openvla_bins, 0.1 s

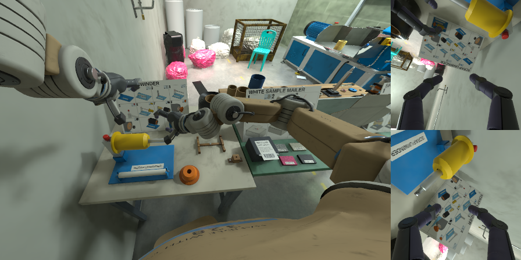R -134 -29 533, -69 -5 72, -49 -70 -52, 53, tips 0 -37 146, 0 32 146. L -222 -111 399, -18 -15 97, -88 47 -9, 53, tips 0 35 146, 0 -34 146. Base. Head -21 47. Camera 623, 0 -68 -74

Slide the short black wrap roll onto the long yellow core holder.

137 117 133 134 136 118 125 128 128 128 128 128 128 128 128 128 128 128 128 108 128 128 128 128 128 128 128 128 128 128 128
